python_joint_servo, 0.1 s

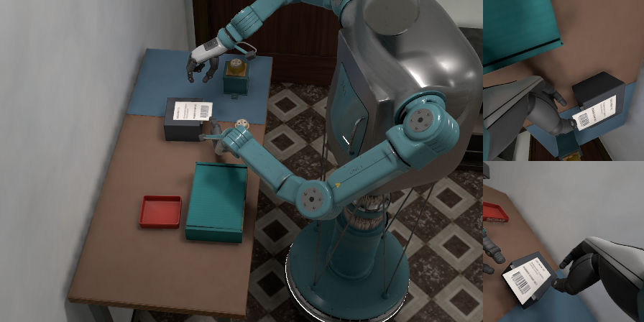R joints 24 66 -29 130 29 -63 52, 473 -299 1022, 26 1 -97, 96 4 26, 14, tips 15 27 124, 15 67 125, 6 44 74. L joints 52 4 -72 75 65 -46 154, 458 -186 930, 13 -99 -10, 1 -10 100, 20, tips 15 -22 124, 15 -71 125, 6 -44 74. Torso joints 369. Base. Camera 648 987 2213, -15 -62 -77, -97 23 0
right.servo_j([0.425, 1.150, -0.499, 2.270, 0.506, -1.107, 0.910])
right.gripper.move(0.014)
right.move_thumb(0.015, 0.027, 0.124)
right.move_index(0.015, 0.067, 0.125)
right.move_middle(0.006, 0.044, 0.074)
left.servo_j([0.915, 0.073, -1.258, 1.313, 1.137, -0.805, 2.679])
left.gripper.move(0.020)
left.move_thumb(0.015, -0.022, 0.124)
left.move_index(0.015, -0.071, 0.125)
left.move_middle(0.006, -0.044, 0.074)
torso.move(0.369)
base.move(0.000, 0.000, 0.000)

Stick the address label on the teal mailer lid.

right.servo_j([0.425, 1.149, -0.499, 2.270, 0.505, -1.108, 0.910])
right.move_middle(0.006, 0.044, 0.073)
left.servo_j([0.911, 0.061, -1.260, 1.294, 1.134, -0.798, 2.672])
left.move_thumb(0.016, -0.023, 0.124)
